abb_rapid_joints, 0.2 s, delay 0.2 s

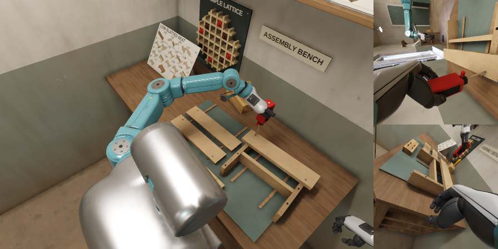R joints 77 58 -63 74 109 -76 -59, 536 -348 142, 0 0 -100, 35 94 0, 17, tips 15 31 124, 24 63 126, 6 62 125. L joints 97 40 -78 81 103 -47 -80, 656 134 287, 74 -10 -66, 15 99 2, 36, tips 15 -21 124, 23 -73 126, 6 -71 125. Torso joints 313. Base. Camera -1 -179 959, 38 51 -77, 80 -60 0
T_ROB_R: MoveAbsJ [77.0,58.5,-63.2,74.3,108.6,-76.0,-59.2], vmax, fine, tool0;
T_ROB_R: g_MoveTo 16.9;
T_ROB_R: Set_thumb [15.0,30.9,124.1];
T_ROB_R: Set_index [23.7,63.1,125.7];
T_ROB_R: Set_middle [6.2,62.5,125.1];
T_ROB_L: MoveAbsJ [97.4,39.7,-77.8,80.6,103.0,-46.8,-80.0], vmax, fine, tool0;
T_ROB_L: g_MoveTo 35.6;
T_ROB_L: Set_thumb [14.7,-21.4,123.6];
T_ROB_L: Set_index [22.8,-72.6,125.7];
T_ROB_L: Set_middle [5.8,-71.4,125.1];
Set_torso [313.1];
Set_base [0.0,0.0,0.0];

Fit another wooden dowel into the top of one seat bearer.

T_ROB_R: MoveAbsJ [75.7,59.6,-63.4,84.3,106.4,-72.1,-50.9], vmax, fine, tool0;
T_ROB_R: g_MoveTo 17.0;
T_ROB_R: Set_thumb [14.9,30.7,124.1];
T_ROB_R: Set_middle [6.2,62.5,125.0];
T_ROB_L: MoveAbsJ [99.3,39.8,-76.3,80.1,104.4,-50.4,-80.2], vmax, fine, tool0;
T_ROB_L: g_MoveTo 20.4;
T_ROB_L: Set_thumb [19.6,-57.0,111.1];
T_ROB_L: Set_index [21.4,-51.9,119.9];
T_ROB_L: Set_middle [5.6,-52.9,117.9];
Set_base [0.1,0.1,0.0];
